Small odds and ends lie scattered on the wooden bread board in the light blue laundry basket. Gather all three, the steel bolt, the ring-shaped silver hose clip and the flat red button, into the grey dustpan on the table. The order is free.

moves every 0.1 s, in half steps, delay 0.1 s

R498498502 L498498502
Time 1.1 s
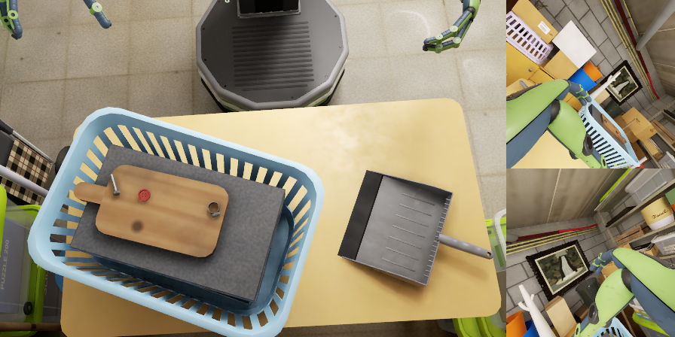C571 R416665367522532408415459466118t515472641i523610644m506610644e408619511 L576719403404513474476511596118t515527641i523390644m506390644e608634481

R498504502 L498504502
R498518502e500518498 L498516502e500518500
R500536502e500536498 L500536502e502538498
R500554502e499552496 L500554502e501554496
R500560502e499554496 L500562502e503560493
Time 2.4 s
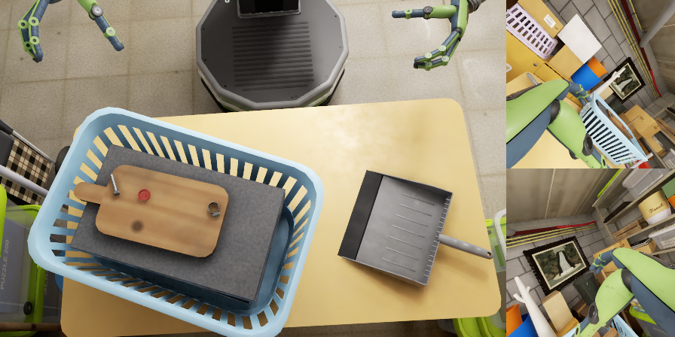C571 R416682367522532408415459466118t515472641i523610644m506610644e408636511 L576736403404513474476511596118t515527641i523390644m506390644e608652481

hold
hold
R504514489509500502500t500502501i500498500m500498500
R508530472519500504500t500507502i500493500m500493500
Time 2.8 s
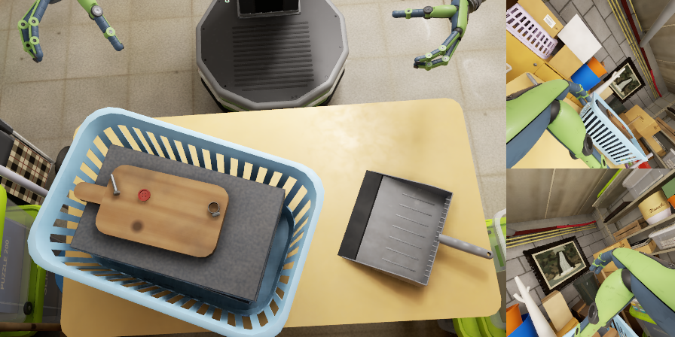C571 R416683367522532408415459466118t515472641i523610644m506610644e408636511 L576736403404513474476511596118t515527641i523390644m506390644e608651481

R513544458528500506500t500511502i500488500m500488500
R512548454532502507500t500510502i500488500m500488500
R512548454535502509500t500508502i500488500m500488500
R512548454537502508500t500510500i500488500m500488500
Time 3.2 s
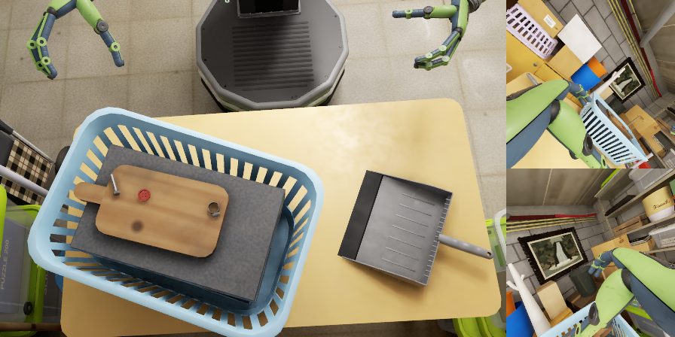C571 R417689362520544413416462461101t515483643i523598644m506599644e408637504 L576736403404513474476511596118t515527641i523390644m506390644e608651481

R512546454537502510500i500488500m500488500
R513544456537502508500t500505499i500488500m500488500
R513544456537500508500t500505501i500488500m500488500
R513544456537500508500i500489500m500489500
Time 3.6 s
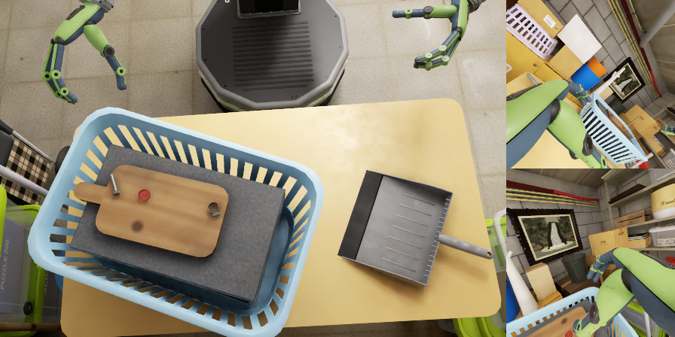C571 R419699354517563424417467454077t515491646i523583644m506583644e408638494 L576736403404513474476511596118t515527641i523390644m506390644e608651481

R513544456537500510500t500508499i500495500m500495500
R513542456537502510500t500506500i500497500m500497500
R513542458537502508500t500509501
R513544456537502508500t500503501
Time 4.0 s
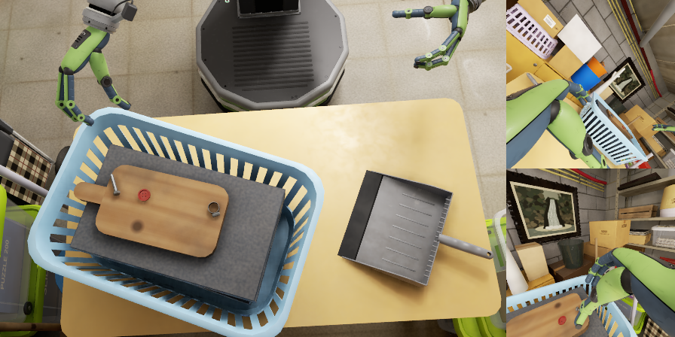C571 R421707347513578439419474448060t515499645i523573644m506574644e410640483 L576736403404513474476511596118t515527641i523390644m506390644e608651481

R513544456537500508500t500508502i500494499m500496499
R513546456537500508500t500502500i500500499m500499500
R512546454537500508500t499503500i500501500
R512548454537500508500t499503500
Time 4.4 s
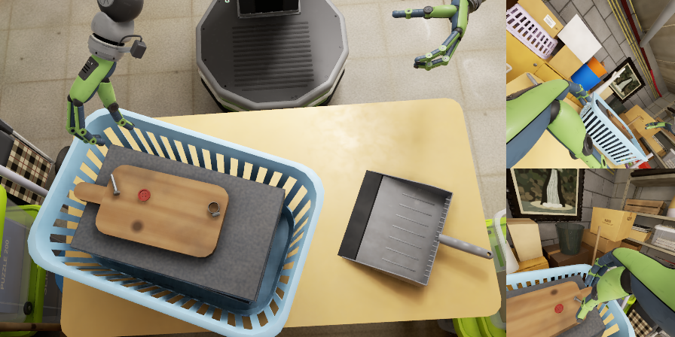C571 R423715340509590458419482444048t515507646i523569643m506570643e412645469 L576736403404513474476511596118t515527641i523390644m506390644e608651481

R514550452537502508500t500510501i499494499m500497499
R514550452537502508500t500501500i500501500m500501500
R516552451535502509500t500499499
R514552452533500509500
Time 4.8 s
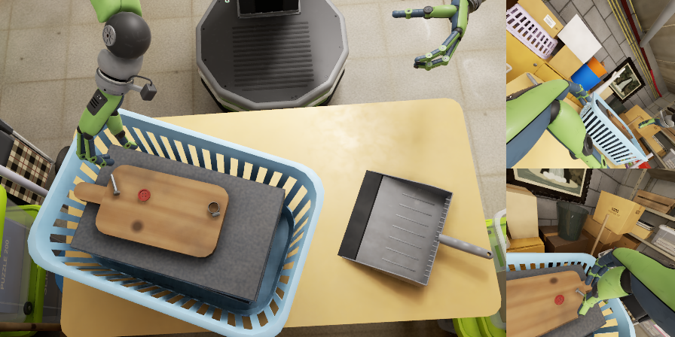C571 R424724333505598478419491442042t515512647i523568643m506570643e416654453 L576736403404513474476511596118t515527641i523390644m506390644e608651481

R511546459526500508500t500499500
R507538468522500505500t500499500
R505524478513500503500
R503516487509500502500
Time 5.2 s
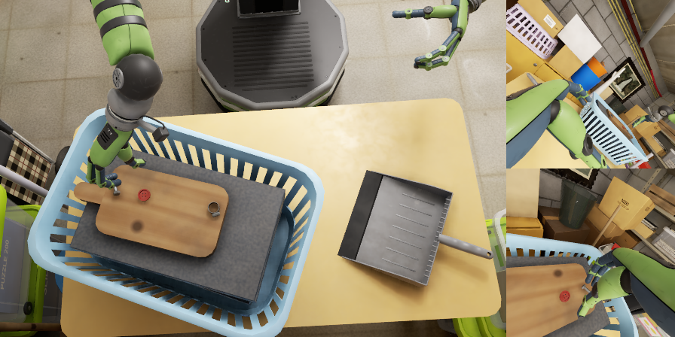C571 R426733326501600496419498441048t515510646i523572643m506572644e422666438 L576736403404513474476511596118t515527641i523390644m506390644e608651481

hold
R500502498
hold
hold
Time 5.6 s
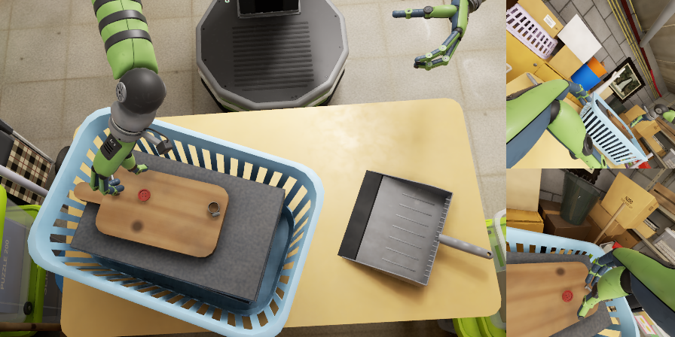C571 R427735325500600500419500441048t515510646i523572643m506572644e424670435 L576736403404513474476511596118t515527641i523390644m506390644e608651481

hold
hold
hold
R497496505
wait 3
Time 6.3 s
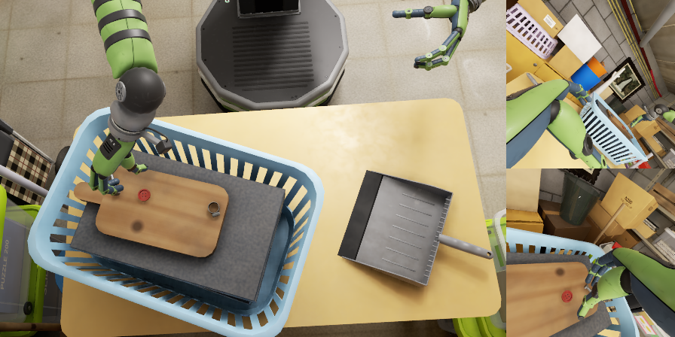C571 R426735325500600500419500441048t515510646i523572643m506572644e424670435 L576736403404513474476511596118t515527641i523390644m506390644e608651481

hold
R505516493t500502500i500499500
R511534483t500507501i500497500m500498500
R513552475502500500500t500502500i500499500m500499500
R513556475t500499500
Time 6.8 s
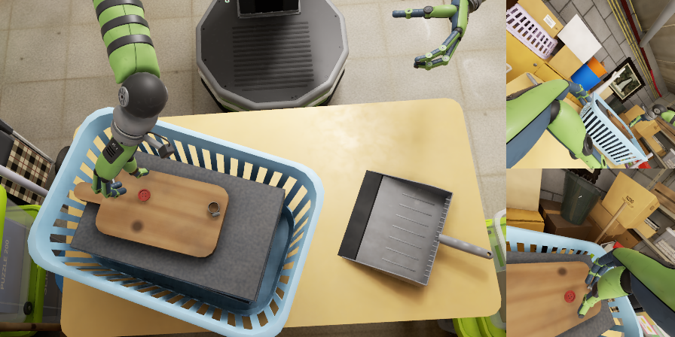C571 R427738323500600500419500441042t515514647i523570643m506571644e424671433 L576736403404513474476511596118t515527641i523390644m506390644e608651481

R508554482
R506548490
R502538498
R500530500
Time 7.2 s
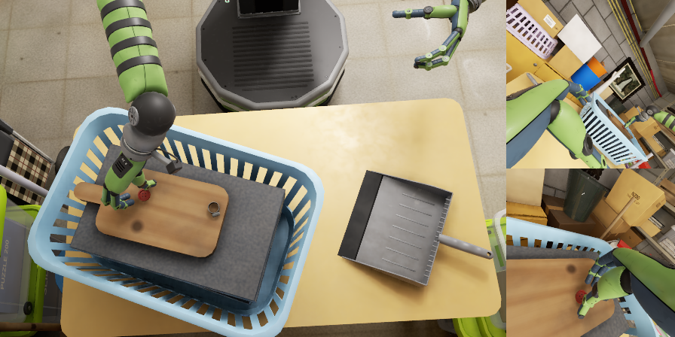C571 R429747320500600501419500441045t515511646i523571643m506571644e426677429 L576736403404513474476511596118t515527641i523390644m506390644e608651481

hold
hold
hold
R502502500
R504500499
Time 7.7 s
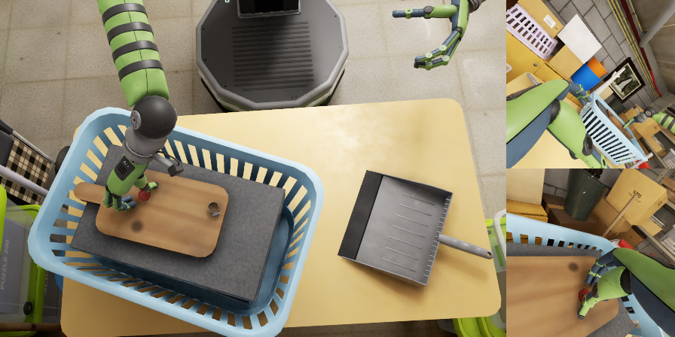C571 R429750319500600500419501441045t515511646i523571643m506571644e426678428 L576736403404513474476511596118t515527641i523390644m506390644e608651481

R504502499t501500500
R504504499
hold
hold
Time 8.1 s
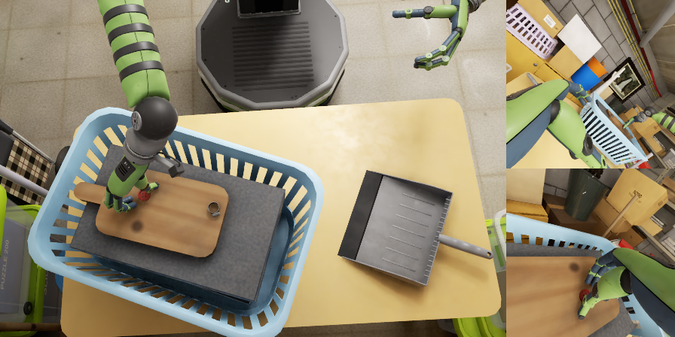C571 R429750319500600501419501441046t514511646i523571643m506571644e427679428 L576736403404513474476511596118t515527641i523390644m506390644e608651481

hold
R500504502t501505500i500496500m500495500
hold
Rt501505500i500496500m500495500
Rt501505500i500496500m500495500
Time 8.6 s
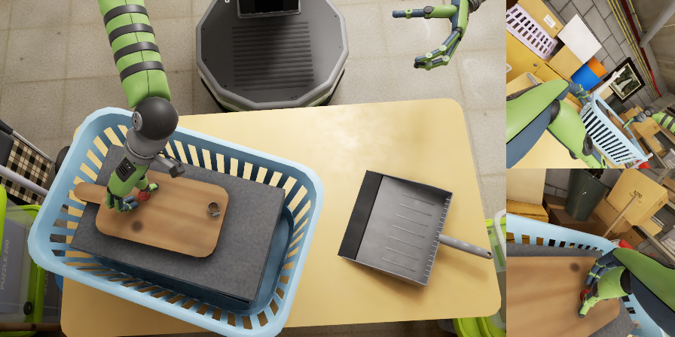C571 R430750319500600501419501441039t514513646i523568643m506567644e427679428 L576736403404513474476511596118t515527641i523390644m506390644e608651481

Rt501505500i500496500m500495500
Rt501505500i500496500m500495500
Rt500505500i500496500m500495500
Rt500505500i500496500m500495500
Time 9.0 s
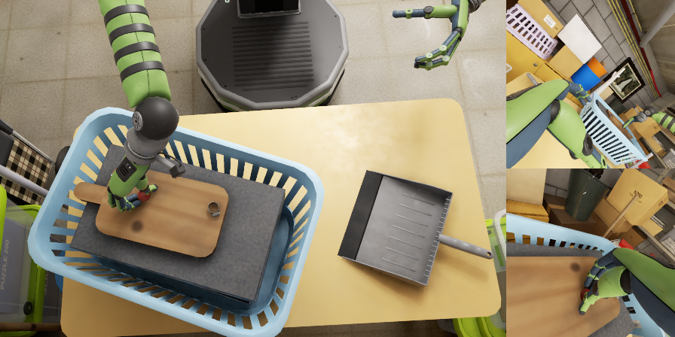C571 R430749319500600501419501441030t515518646i523563643m506561644e427679428 L576736403404513474476511596118t515527641i523390644m506390644e608651481

Rt500505500i500496500m500495500
Rt500505500i500496500m500495500
Rt501500500i500496500m500501500
Ri500496500
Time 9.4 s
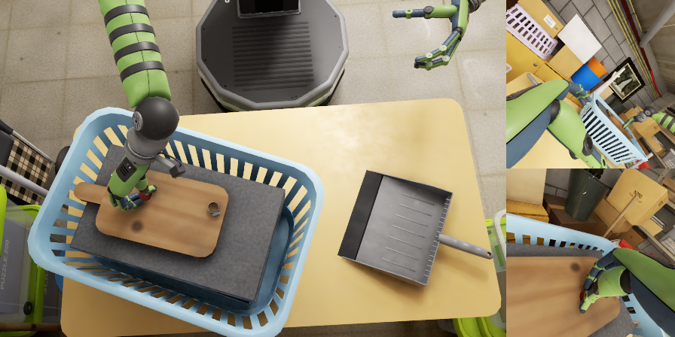C571 R430749319500600501419501441022t514520647i523558643m506556644e427679428 L576736403404513474476511596118t515527641i523390644m506390644e608651481

Rt500501500i500501500m500499499
Rt500505500i500499499m500496499
Rt500507500i499498499
hold
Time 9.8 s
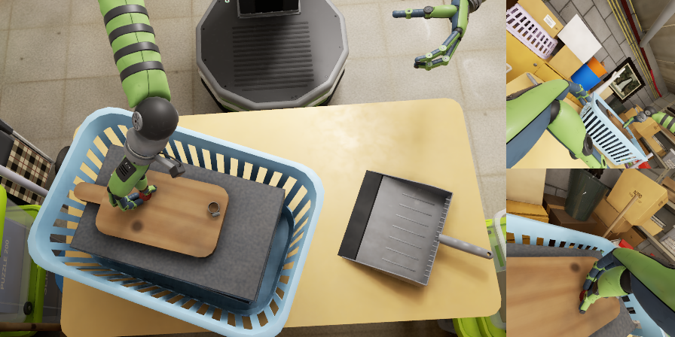C571 R430749319500600501419501441022t515519647i523557643m506556644e427679428 L576736403404513474476511596118t515527641i523390644m506390644e608651481

hold
hold
R497490503
R498470502
R504446501498500498500
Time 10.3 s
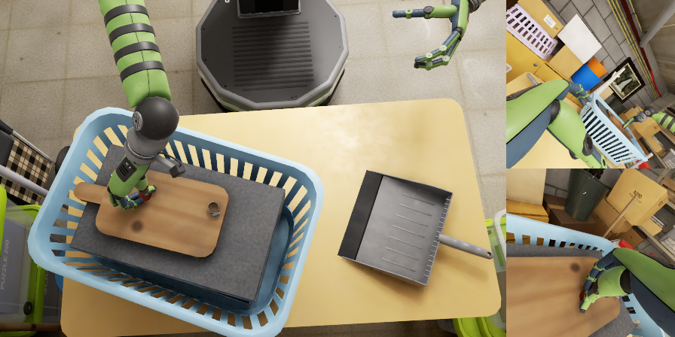C571 R430749319500600501419501441021t515521647i523556643m506556644e427679428 L576736403404513474476511596118t515527641i523390644m506390644e608651481

R517428502492498493500i500498500m500496499
R546428504489496488500t500503500i500497500m500497500
R575436508484494485500t500502500i501500501m500499501
R608460507482492482500t500505500i501497501m500496501
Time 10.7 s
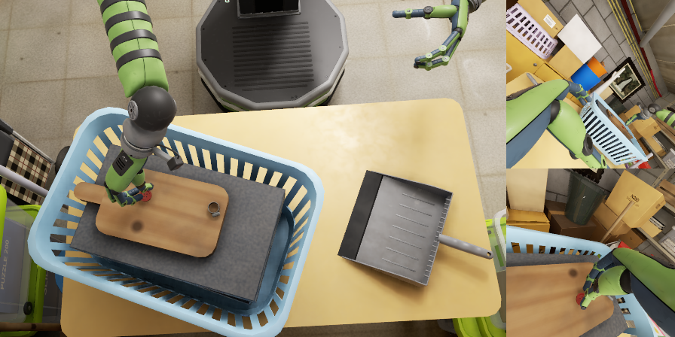C571 R432740318503600497420501440012t515526647i522553643m506552643e427676430 L576736403404513474476511596118t515527641i523390644m506390644e608651481

R592480506484492483500i501496500m500495500
R554494504t500504500i500495500m500495500
Rt500504499i500495500m500496500
Ri500495500
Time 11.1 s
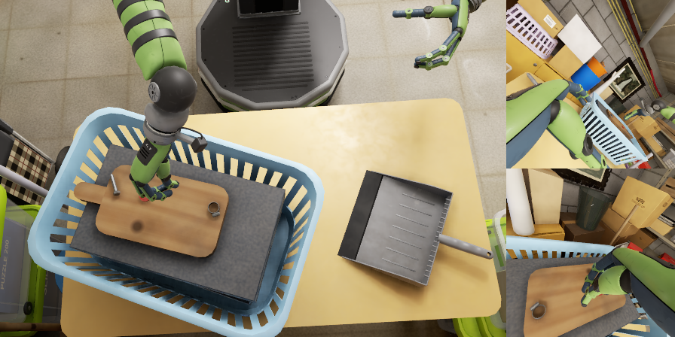C571 R448735318512599489422502437003t515531647i523549644m506547644e428671433 L576736403404513474476511596118t515527641i523390644m506390644e608651481

Rt500504499
R497498503t500499500i500504500m500505500
R489498505502500502500t500492501i501510500m500510500
R477498505503502503500t500486501i500514500m500515500
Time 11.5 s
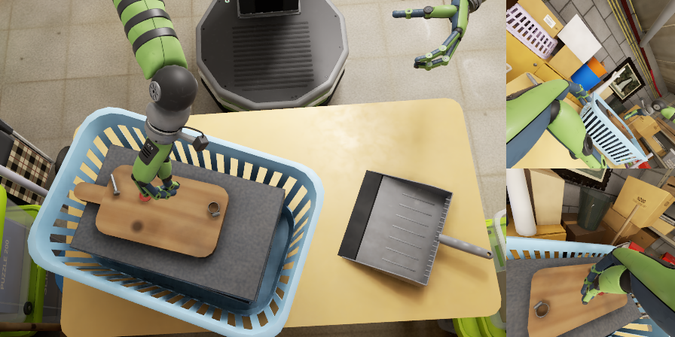C571 R448735318513599489423503437000t515534646i524547644m506546644e428671433 L576736403404513474476511596118t515527641i523390644m506390644e608651481

R469500507505502505500t500483500i499517500m500516499
R465500508506502507500t500483500i499517500m500517500
R465500508506502507500
R463500508506504507500
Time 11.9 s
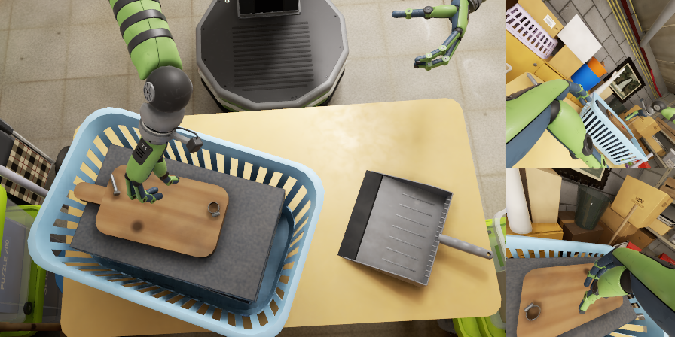C571 R444735319510599491422503437036t515516647i523567644m506566643e427671433 L576736403404513474476511596118t515527641i523390644m506390644e608651481

R461500507506504507500
R461500507506502509500
R463500508506502509500
R465500508506502507500
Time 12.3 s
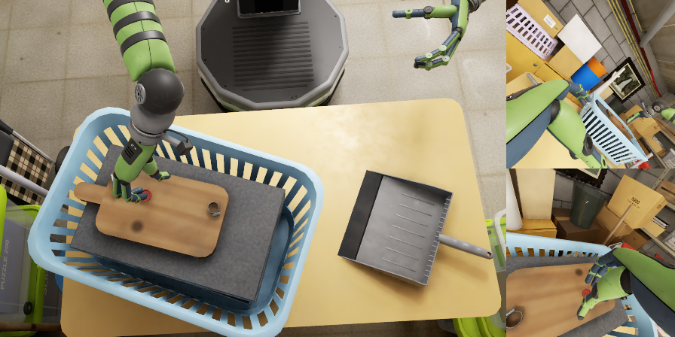C571 R438735320506600495421501439048t515510647i523572644m506572644e426672433 L576736403404513474476511596118t515527641i523390644m506390644e608651481

R467500507505502505500
R471498506505502505500
R475498506505502505500
R479498505
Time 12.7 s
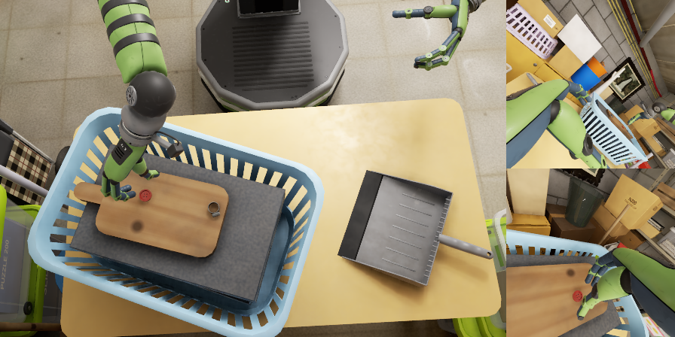C571 R432735322502600498420501440048t515510647i523572644m506572644e425672433 L576736403404513474476511596118t515527641i523390644m506390644e608651481

R484500503
R489500505500502502500
hold
hold
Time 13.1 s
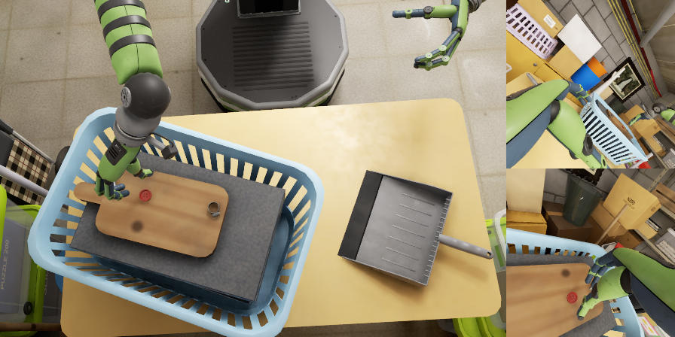C571 R429736322501600500420500440048t515510647i523572644m506572644e425673432 L576736403404513474476511596118t515527641i523390644m506390644e608651481

R498498502
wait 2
R501516496i500499500m500499500
R504532489500498500500t500504500i500496499m500498499
R505548485t500499500i500499500m500499500
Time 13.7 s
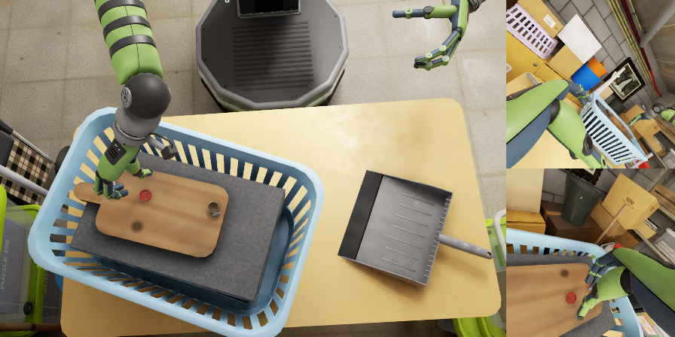C571 R429736322500600500419500441048t515510647i523572644m506572644e425673432 L576736403404513474476511596118t515527641i523390644m506390644e608651481

R505552485t500503500i500497499m500498499
R504548489t500500499i500501500m500500501
R503542495500500500500m500501500
R502534500t500499500m500501500
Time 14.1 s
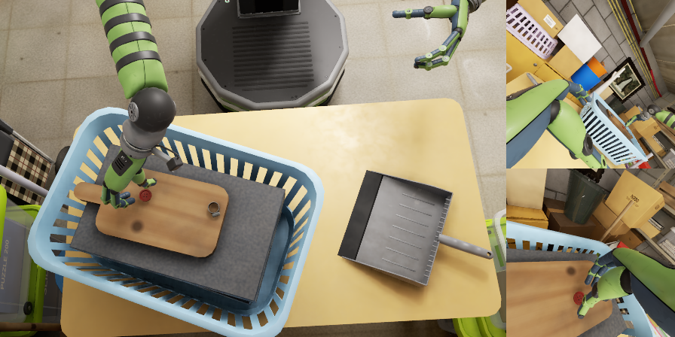C571 R430744319500600500420500440043t515512646i523569643m506570643e426677429 L576736403404513474476511596118t515527641i523390644m506390644e608651481

R500524500
R498514502
R498506502
hold
